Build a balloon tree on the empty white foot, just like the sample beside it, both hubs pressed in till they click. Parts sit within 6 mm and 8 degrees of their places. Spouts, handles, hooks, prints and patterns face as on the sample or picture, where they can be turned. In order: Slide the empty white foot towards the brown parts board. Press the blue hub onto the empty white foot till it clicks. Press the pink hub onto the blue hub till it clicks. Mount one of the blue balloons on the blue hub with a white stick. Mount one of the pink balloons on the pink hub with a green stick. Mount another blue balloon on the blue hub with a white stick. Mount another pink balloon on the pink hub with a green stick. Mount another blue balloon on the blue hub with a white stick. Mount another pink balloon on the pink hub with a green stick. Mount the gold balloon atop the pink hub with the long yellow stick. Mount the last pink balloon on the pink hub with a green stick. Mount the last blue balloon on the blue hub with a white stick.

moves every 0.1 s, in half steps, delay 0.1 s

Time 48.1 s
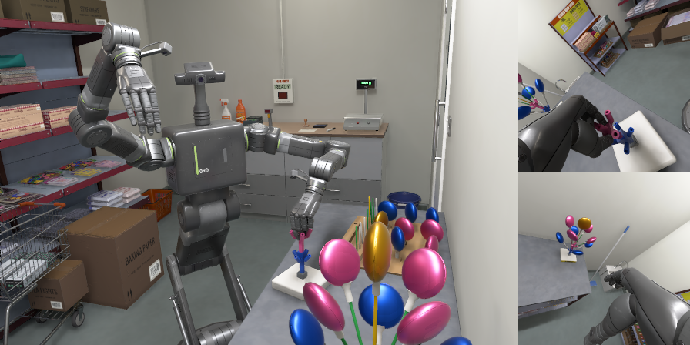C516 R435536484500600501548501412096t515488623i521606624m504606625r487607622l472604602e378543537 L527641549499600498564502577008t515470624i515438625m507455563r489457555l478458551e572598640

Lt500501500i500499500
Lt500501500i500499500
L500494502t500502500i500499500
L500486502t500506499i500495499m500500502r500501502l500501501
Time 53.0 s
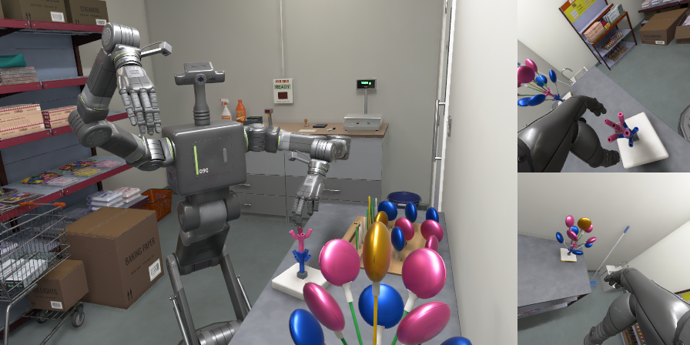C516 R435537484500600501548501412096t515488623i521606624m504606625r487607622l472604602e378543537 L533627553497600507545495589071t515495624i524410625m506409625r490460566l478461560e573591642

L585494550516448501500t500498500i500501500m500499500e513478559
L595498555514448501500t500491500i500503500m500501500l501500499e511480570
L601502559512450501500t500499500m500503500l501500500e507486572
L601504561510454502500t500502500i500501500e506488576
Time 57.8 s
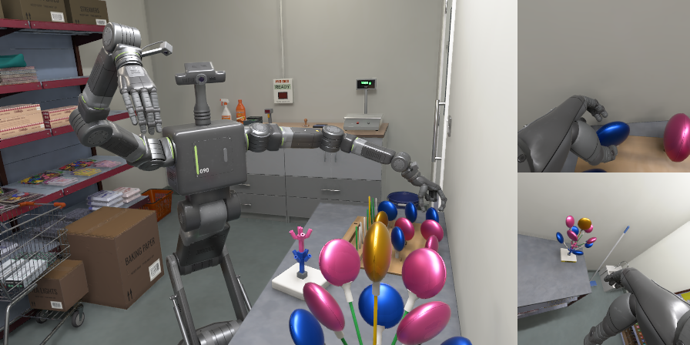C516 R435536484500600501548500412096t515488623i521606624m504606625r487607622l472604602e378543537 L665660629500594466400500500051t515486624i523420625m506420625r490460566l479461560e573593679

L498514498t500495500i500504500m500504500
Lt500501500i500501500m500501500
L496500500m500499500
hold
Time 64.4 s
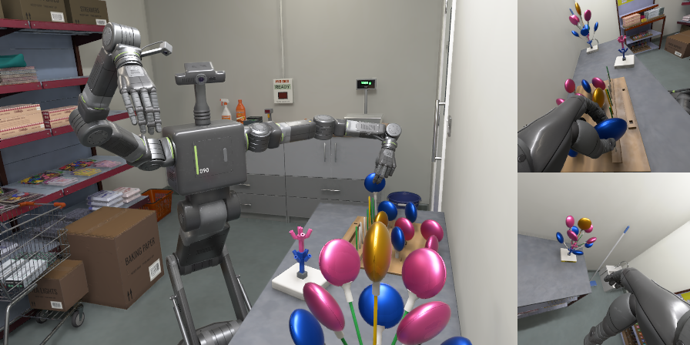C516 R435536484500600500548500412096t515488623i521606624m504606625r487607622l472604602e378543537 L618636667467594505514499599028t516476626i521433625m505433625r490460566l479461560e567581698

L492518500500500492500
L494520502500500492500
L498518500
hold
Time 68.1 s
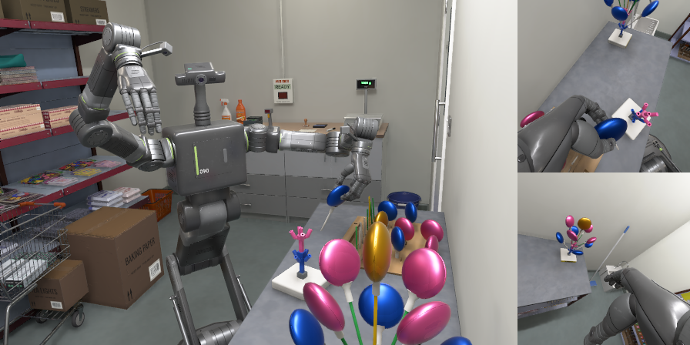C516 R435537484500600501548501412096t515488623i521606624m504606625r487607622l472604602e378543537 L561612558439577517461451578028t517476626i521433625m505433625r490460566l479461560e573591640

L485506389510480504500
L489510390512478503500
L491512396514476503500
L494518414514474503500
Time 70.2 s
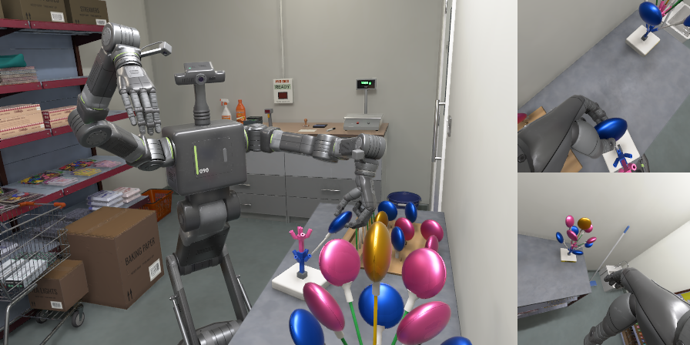C516 R435537483500600501548501412096t515488623i521606624m504606625r487607622l472604602e377543537 L556620525431572512445438555028t517476626i521433625m505433625r490460566l479461560e558586609

L498506510
hold
hold
hold
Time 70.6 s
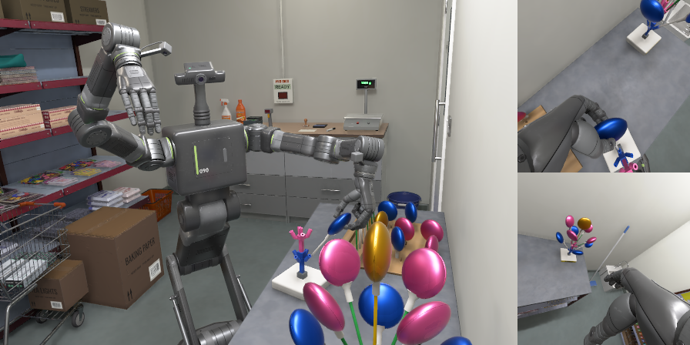C516 R435536484500600501548501412096t515488623i521606624m504606625r487607622l472604602e377543537 L556621526431572512445438555028t517476626i521433625m505433625r490460566l479461560e559587610

hold
L496498502
hold
L496500502
L498502504
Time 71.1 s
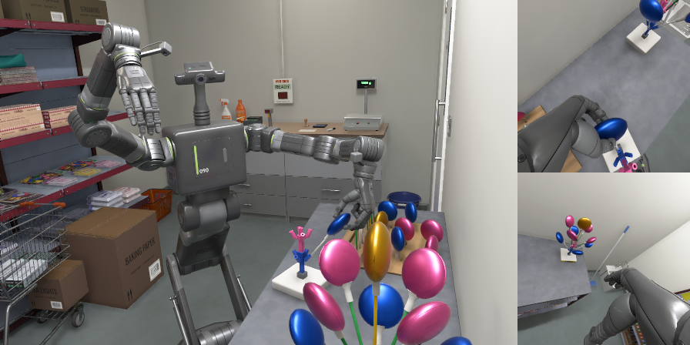C516 R435537484500600501548501412096t515488623i521606624m504606625r487607622l472604602e377543537 L556621526431572512445438555028t517476626i521433625m505433625r490460566l479461560e559587610

L496504504
L494504506
L492506506
L490510508500502500500
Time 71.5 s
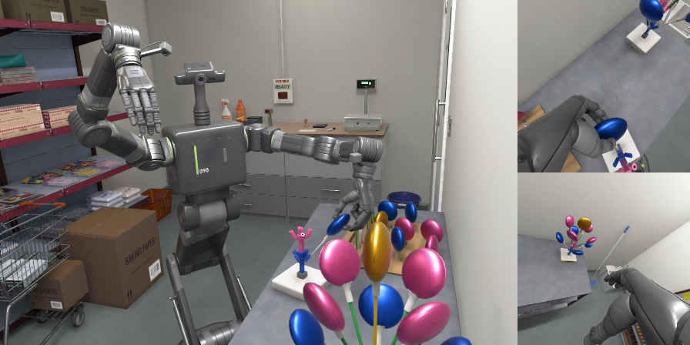C516 R435536483500600501548501412096t515488623i521606624m504606625r487607622l472604602e377543537 L555622526431572511444438556028t517476626i521433625m505433625r490460566l479461560e559588611

L490514510
L500496502
hold
hold
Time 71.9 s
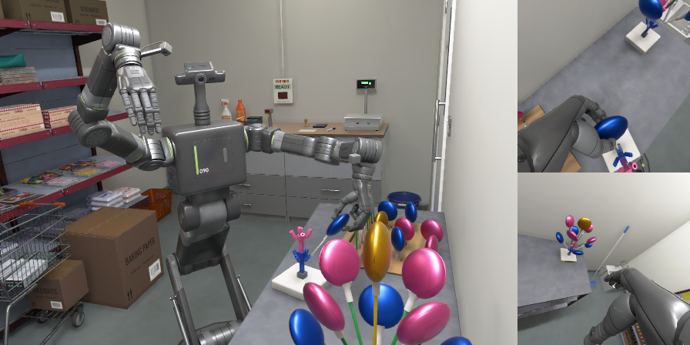C516 R435537484500600501548501412096t515488623i521606624m504606625r487607622l472604602e377543537 L555622526431572512445438556028t517476626i521432625m505433625r490460566l479461560e559588611

hold
L500498502
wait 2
L500500502
hold
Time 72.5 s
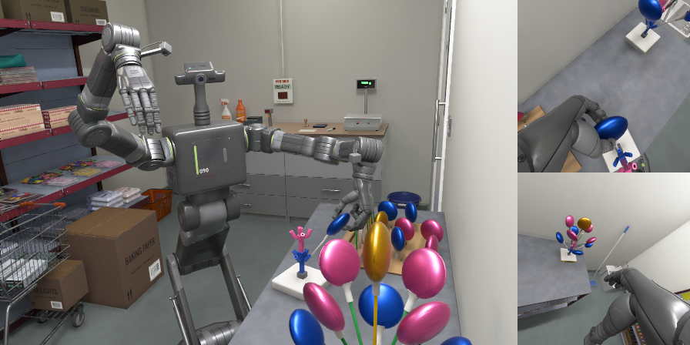C516 R435536484500600501548501412096t515488623i521606624m504606625r487607622l472604602e377543537 L555622526431572512445438556028t517476626i521432625m505433625r490460566l479461560e559588611

hold
L498500504
L496502506
L494506508
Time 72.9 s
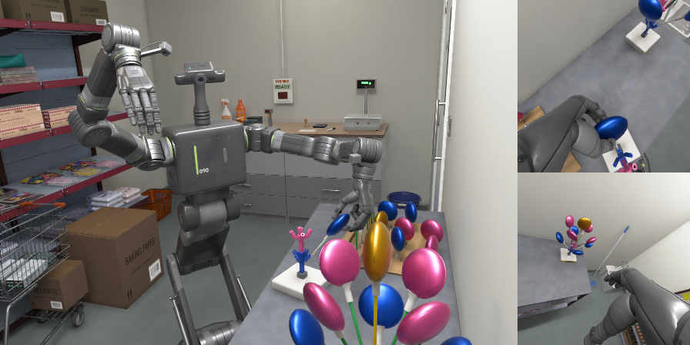C516 R435537484500600501548501412096t515488623i521606624m504606625r487607622l472604602e377543537 L555622526432572512445438556028t517476626i521432625m505433625r490460566l479461560e559588611

L496508510498502502500
L497510512496504502500
L495514512
L500498502500500500500
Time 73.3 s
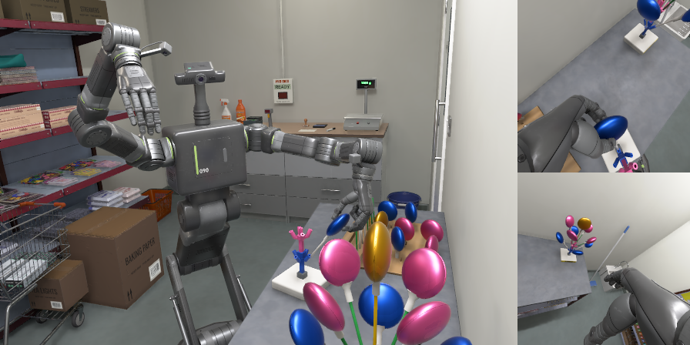C516 R435536484500600501548501412096t515488623i521606624m504606625r487607622l472604602e377543537 L555623527431571511446439558028t517476626i521432625m505434624r490460566l479461560e561590613

hold
hold
hold
hold
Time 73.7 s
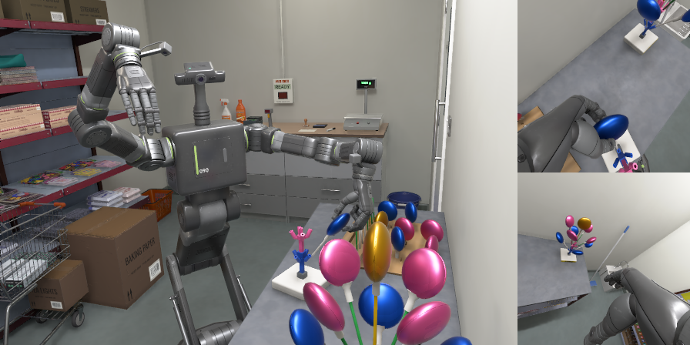C516 R435537483500600501548501412096t515488623i521606624m504606625r487607622l472604602e377543537 L555623527431572511446439557028t516476626i521431626m505434625r490460566l479461560e560589612

hold
hold
hold
hold
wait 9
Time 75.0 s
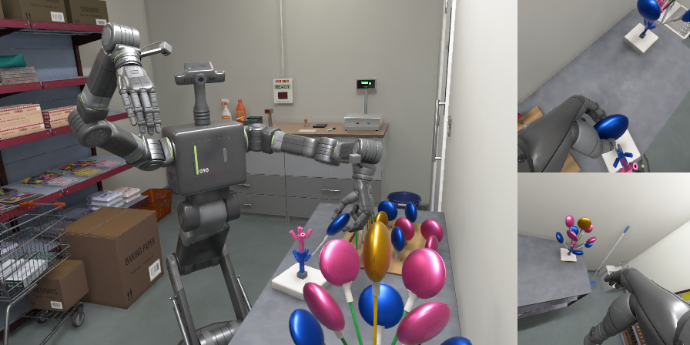C516 R435537484500600501548501412096t515488623i521606624m504606625r487607622l472604602e377543537 L555623527431571511446439557028t516476626i521431626m505434625r490460566l479461560e560589612

hold
hold
hold
hold
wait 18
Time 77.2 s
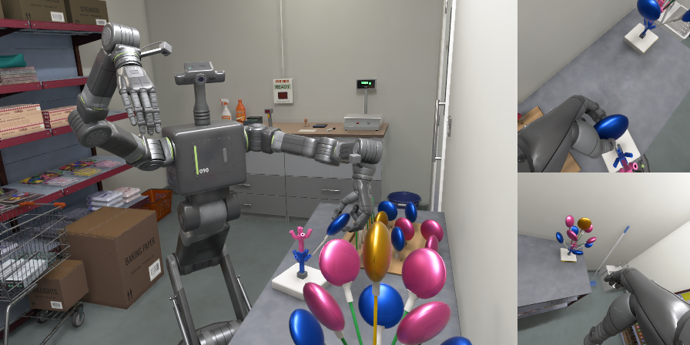C516 R435537484500600501548501412096t515488623i521606624m504606625r487607622l472604602e377543537 L555623527431571511446439557028t516476626i521431626m505433625r490460566l479461560e560589612

hold
hold
hold
hold
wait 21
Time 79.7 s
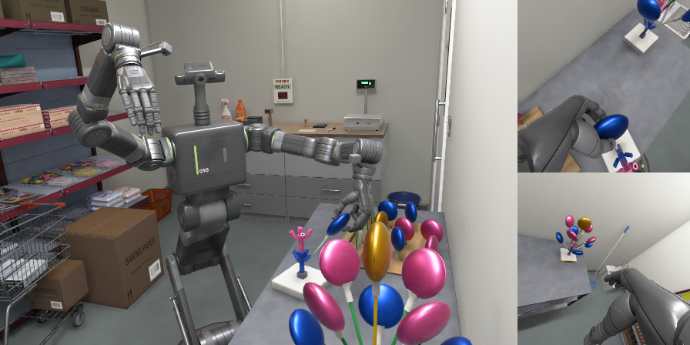C516 R435537484500600501548501412096t515488623i521606624m504606625r487607622l472604602e377543537 L555623527431571511446439557028t516476626i521431626m505433625r490460566l479461560e560589612

hold
hold
hold
hold
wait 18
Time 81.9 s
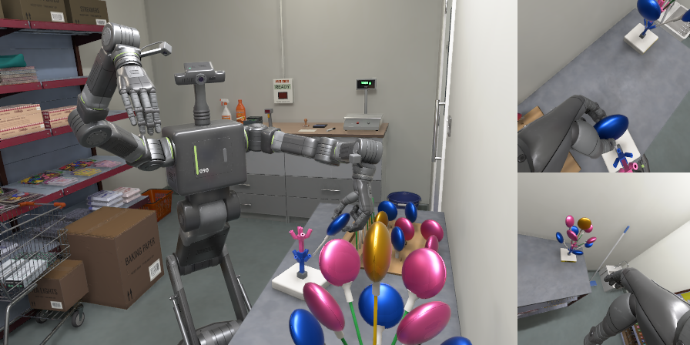C516 R435537484500600501548501412096t515488623i521606624m504606625r487607622l472604602e377543537 L555623527431571511446439557028t516476626i521431626m505433625r490460566l479461560e560589612

hold
hold
hold
hold
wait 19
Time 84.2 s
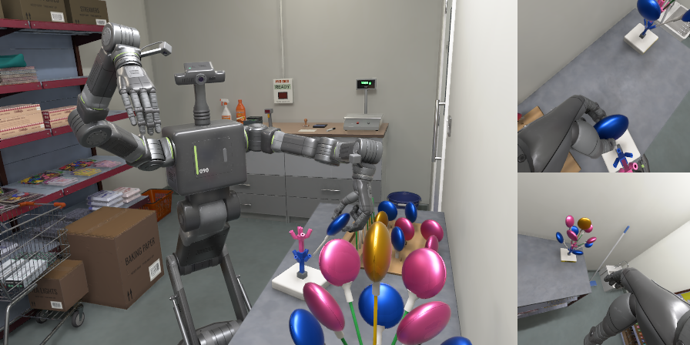C516 R435537484500600501548501412096t515488623i521606624m504606625r487607622l472604602e377543537 L555623527431571511446439557028t516476626i521431626m505433625r490460566l479461560e560589612

hold
hold
hold
hold
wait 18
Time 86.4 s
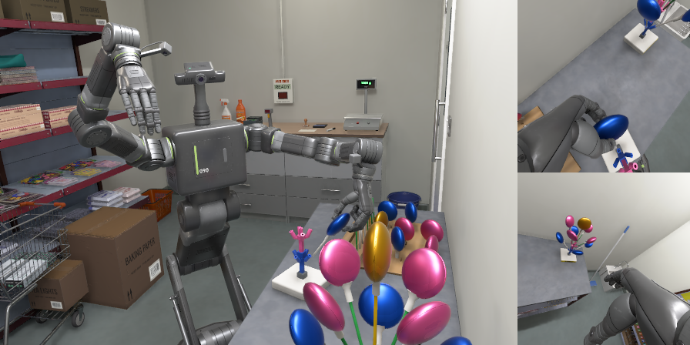C516 R435537484500600501548501412096t515488623i521606624m504606625r487607622l472604602e377543537 L555623527431571511446439557028t516476626i521431626m505433625r490460566l479461560e560589612

hold
hold
hold
hold
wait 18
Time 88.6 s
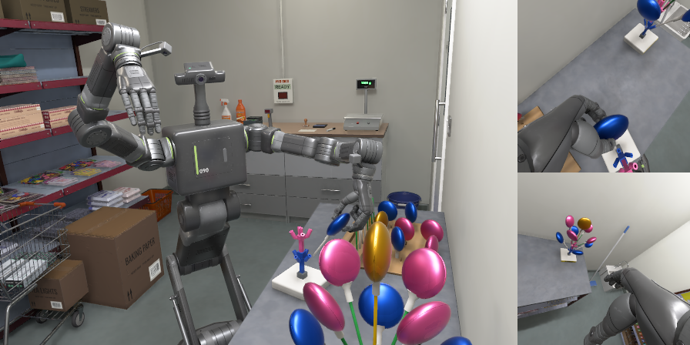C516 R435537484500600501548501412096t515488623i521606624m504606625r487607622l472604602e377543537 L555623527431571511446439557028t516476626i521431626m505433625r490460566l479461560e560589612

hold
hold
hold
hold
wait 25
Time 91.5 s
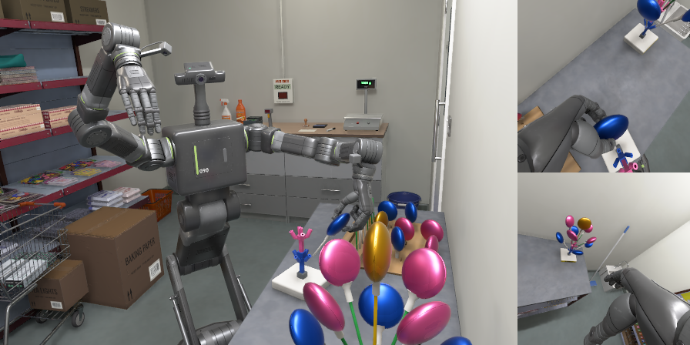C516 R435537484500600501548501412096t515488623i521606624m504606625r487607622l472604602e377543537 L555623527431571511446439557028t516476626i521431626m505433625r490460566l479461560e560589612

hold
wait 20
L496494502500502500500
L490492502
L488490503
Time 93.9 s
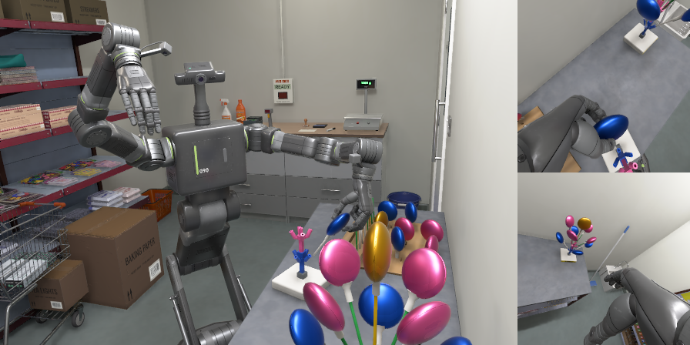C516 R435536484500600501548501412096t515488623i521606624m504606625r487607622l472604602e377543537 L554622527431571512446439558028t516476626i521431626m505433625r490460566l479461560e560589612

L490492502
L494494502
hold
hold
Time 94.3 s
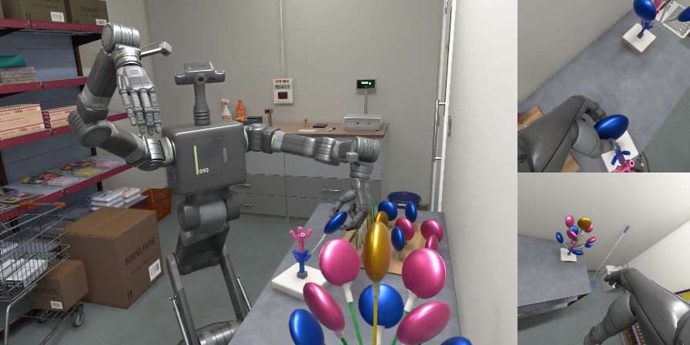C516 R435537484500600501548501412096t515488623i521606624m504606625r487607622l472604602e377543537 L553621527431571512446439558028t516476626i521431626m505433625r490460566l479461560e560589612

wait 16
L498498502
L496500500
L496502500
L496502502
L496504506
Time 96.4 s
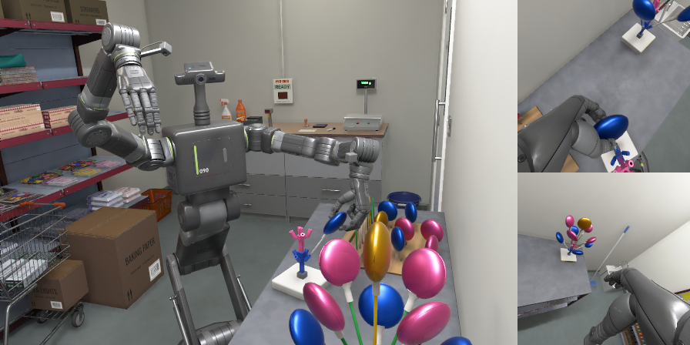C516 R435537484500600501548501412096t515488623i521606624m504606625r487607622l472604602e377543537 L552622526431571512446439558028t516476626i521431626m505433625r490460566l479461560e560589612

L496504508
L500506508498500504500
L504506508498498506500
L508508510496498506500
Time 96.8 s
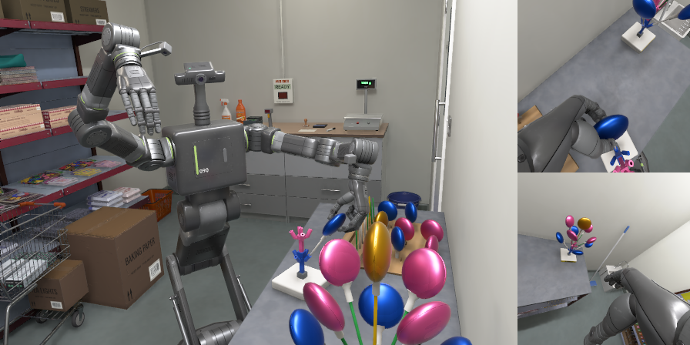C516 R435536484500600501548501412096t515488623i521606624m504606625r487607622l472604602e377543537 L552623527430571512447438558028t516476626i521431626m505433625r490460566l479461560e561591613

L508508510496498506500
L508508510496498508500
L506506510498498508500
L504506510498500506500
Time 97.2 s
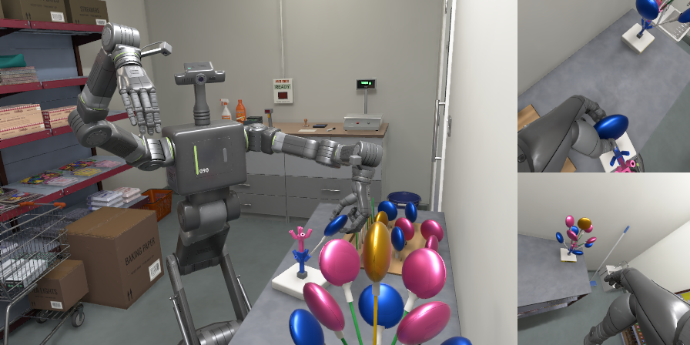C516 R435536484500600501548501412096t515488623i521606624m504606625r487607622l472604602e377543537 L554625528427567509449437559028t516476626i521431626m505433625r490460566l479461560e562593615

L500508510
L494510508
L492510508
L490512508
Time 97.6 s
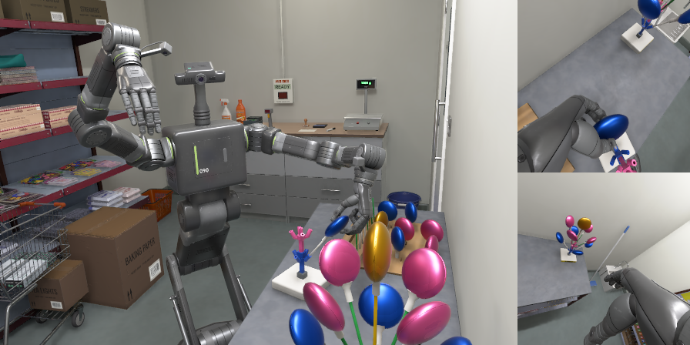C516 R435536484500600501548501412096t515488623i521606624m504606625r487607622l472604602e377543537 L554626529425566509451436559028t517476626i521431626m505434625r490460566l479461560e562594617

L490512508
L490512508
L492510508
hold
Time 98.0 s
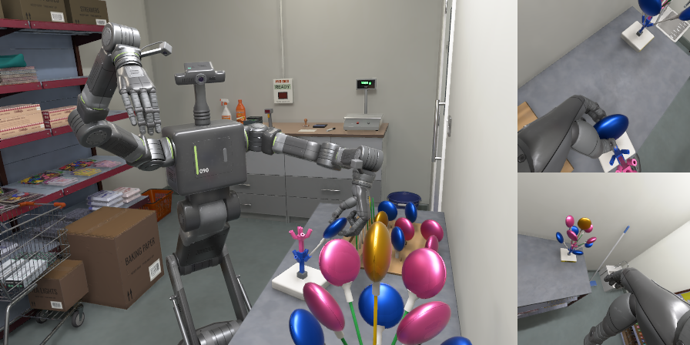C516 R435536484500600501548501412096t515488623i521606624m504606625r487607622l472604602e377543537 L553628530425566509451436559028t517476626i521431626m505434625r490460566l479461560e563596618

L498498502500500500500
hold
hold
hold
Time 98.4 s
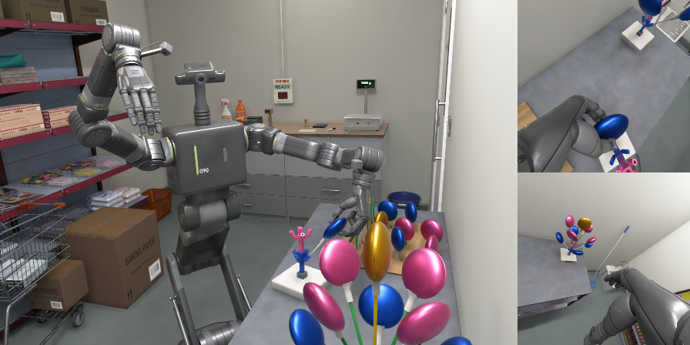C516 R435537484500600501548501412096t515488623i521606624m504606625r487607622l472604602e377543537 L553628530425566508451436559028t517476626i521431626m505434625r490460566l479461560e563596618

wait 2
Lt498496499i500500499m499498501
L498498500t499498499i500500499m499499500
L500496500t501500500i500501500m500501500
Lt501501500i500501500m501501499
L502494502t500501500i500500501m501500499
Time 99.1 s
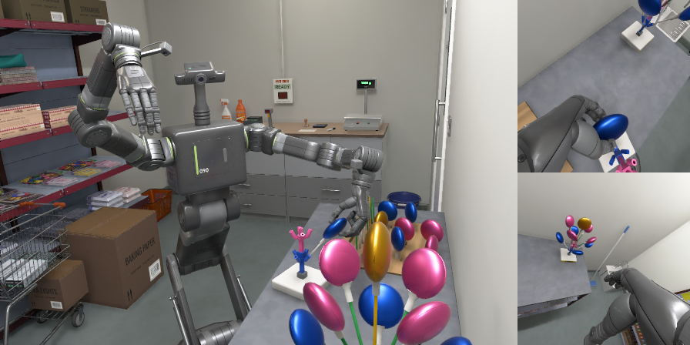C516 R435536484500600501548501412096t515488623i521606624m504606625r487607622l472604602e377543537 L553627530425566509451436559032t517478626i521429625m505432625r490460566l479461560e563595618

L508486498500500500500t500501500i500499500m500498500
L520474495500500498500t500502500i499497500m500497500
L536462494500500490500t499508499i500492499m500491500
L554460497501500480500t499511499i502487500m501486500
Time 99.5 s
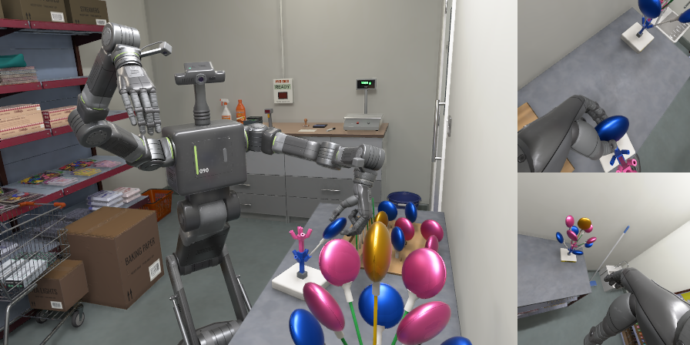C516 R435536484500600501548501412096t515488623i521606624m504606625r487607622l472604602e377543537 L555625529426566509450437559037t517480626i521427626m505429625r490460566l479461560e562592616

L577474512502502468500t499513499i502485500m501484500
L593492528502502458500t499508499i502491500m501490500
L604510541504502456500i501497500
L606518545502502460500
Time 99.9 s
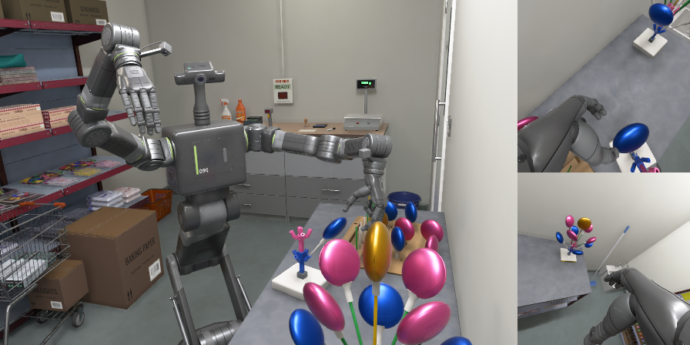C516 R434537483500600501548501412096t515488623i521606624m504606625r487607622l472604602e377543537 L572622532442581510438448559066t515493624i523412626m506413625r490460566l479461560e564587617

L604526547504502466500
L604530547504502468500e516498531
L600532547504502468500e517496527
L600532547504502468500
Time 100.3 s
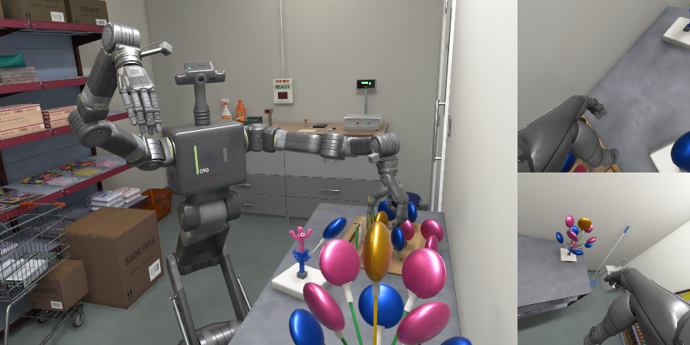C516 R435536484500600501548500412096t515488623i521606624m504606625r487607622l472604602e377543537 L593627541463592514428462558066t515494624i523412626m507412625r490460566l479461560e567586623

L600536549504500468500
L598538547505500470500
L596540547506502468500
L594542547508502468500
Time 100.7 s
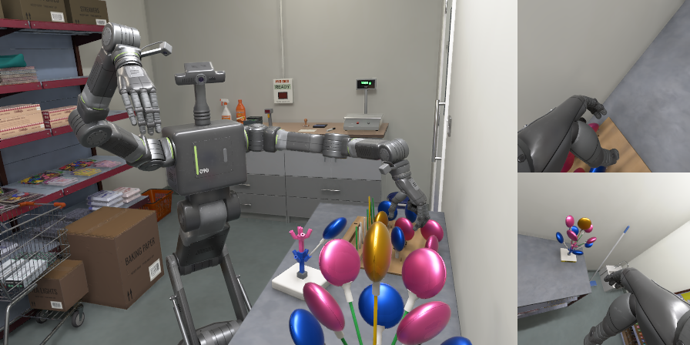C516 R435536484500600501548501412096t515488623i521606624m504606625r487607622l472604602e377543537 L613635550482597517422476558066t515494624i523412626m507412625r490460566l479461560e569588628

L590546548508500464500
L584548544508500464500
L568546539510500463500
L551542530510500465500
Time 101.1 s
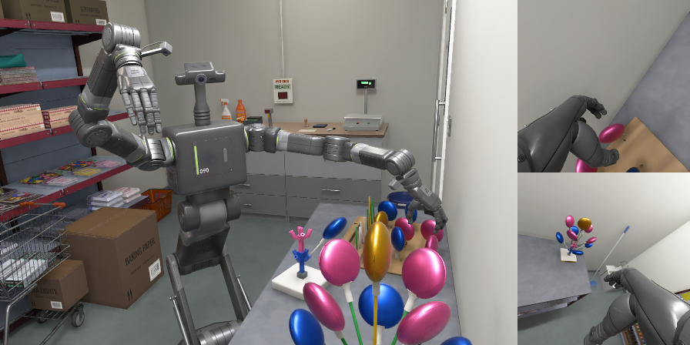C516 R435536484500600501548500412096t515488623i521606624m504606625r487607622l472604602e378543537 L632644559505597523419491557066t515494624i523412626m507412625r490460566l479461560e570593630

L529534519507500476500
L515526511503500486500
L504514506
L500504502
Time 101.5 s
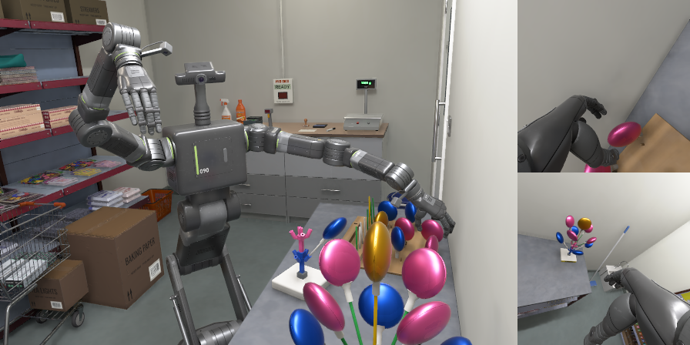C516 R435536484500600501548501412096t515488623i521606624m504606625r487607622l472604602e378543537 L638651563519594528418500557066t515494624i523412626m507412625r490460566l479461560e569596631

L498498500
hold
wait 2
L496506504t500495500i500501499m500503500
L496516504500502500500t500493500i500507499m500505500
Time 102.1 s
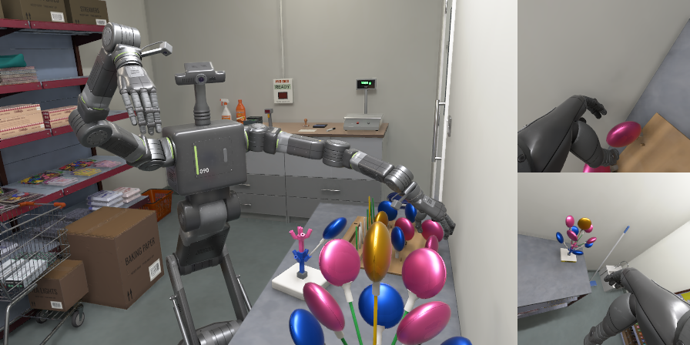C516 R435536484500600501548501412096t515488623i521606624m504606625r487607622l472604602e378543537 L638652563519594528418500557066t515494624i523412626m507413625r490460566l479461560e569596631

L498532508i500505500m500505500e498508500
L500542508t500495500i500506500m500505500
L502544508t500500501i500501500m500500501
L500540506t500493500i500504500m500503500l500500499
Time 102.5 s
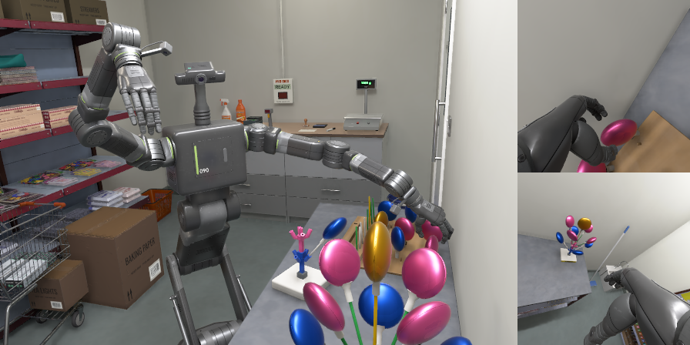C516 R435536484500600501548500412096t515488623i521606624m504606625r487607622l472604602e377542537 L638659564519594528418500558052t515486624i523419625m507419625r490460566l479461560e569598631

L502526506t500499500i500502500l500499500
L500514506t500493499i500504500m500504499
L500502504t500502500i501500500m500501500
hold
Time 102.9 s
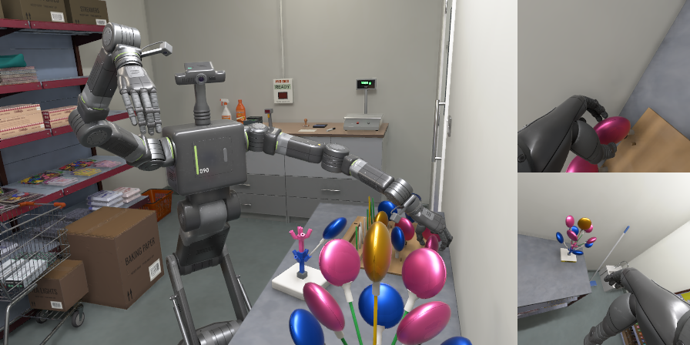C516 R435536484500600501548501412096t515488623i521606624m504606625r487607622l472604602e377543537 L639664564519594528418500558045t515482624i523423625m507422625r490460566l479460559e568600631

Li500499500l500501500
hold
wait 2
Lt501491500i497506500m497507500
Lt501488500i498506501m497506501
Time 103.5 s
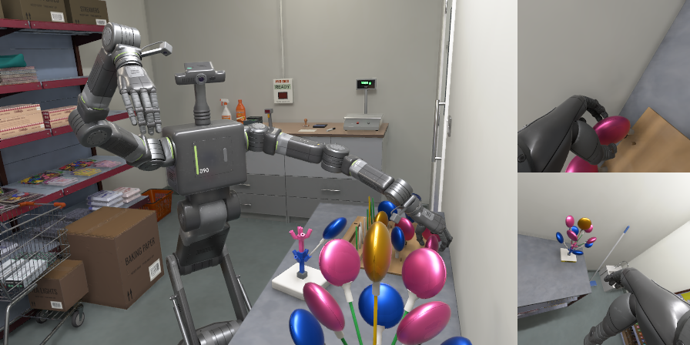C516 R435536484500600501548501412096t515488623i521606624m504606625r487607622l472604602e377543537 L639664564519594528418500558049t515485624i524422625m507421625r490460566l479461560e568600630

Li498506500m498507500
Li500505500m500505500
Lt501492499i499508499m501508499
Lt501488499m501508499
